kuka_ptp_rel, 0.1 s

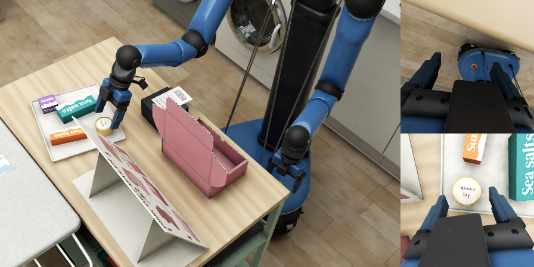R joints 3 31 87 -3 -93 6, 689 -264 919, 42 -8 -91, -18 -98 0, 78. L joints 8 -4 111 0 -106 -8, 404 262 765, 1 0 -100, 0 -100 0, 94. Torso joints 634. Base. Camera 1351 558 2072, -54 -37 -76, -63 78 7

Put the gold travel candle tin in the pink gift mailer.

R: PTP_REL {A1 0.11, A2 0.32, A3 -1.82, A4 0.04, A5 1.50, A6 -0.01}
